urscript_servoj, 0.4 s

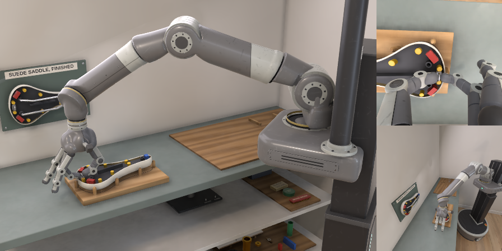R joints -23 63 -6 62 -10 63 -59, 727 236 56, 1 1 -100, 54 84 1, 4, tips 0 -15 157, 30 97 175, 0 13 160, -30 109 169. Torso joints 862. Base. Camera -241 1350 803, 42 -83 -37, -89 -46 -1
servoj([-0.3942, 1.1067, -0.1086, 1.0860, -0.1747, 1.1055, -1.0233])
rq_move(248)
set_thumb([0.000, -0.015, 0.157])
set_index([0.030, 0.097, 0.175])
set_middle([0.000, 0.013, 0.160])
set_ring([-0.030, 0.109, 0.169])
set_torso([0.862])
set_base([0.000, 0.000, 0.0000])

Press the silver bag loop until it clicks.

servoj([-0.3953, 1.0891, -0.1103, 1.0967, -0.1858, 1.1265, -1.0285])
rq_move(255)
set_thumb([0.000, 0.009, 0.141])
set_middle([0.000, -0.025, 0.130])
set_ring([-0.030, 0.110, 0.169])
set_base([0.000, 0.000, 0.0001])
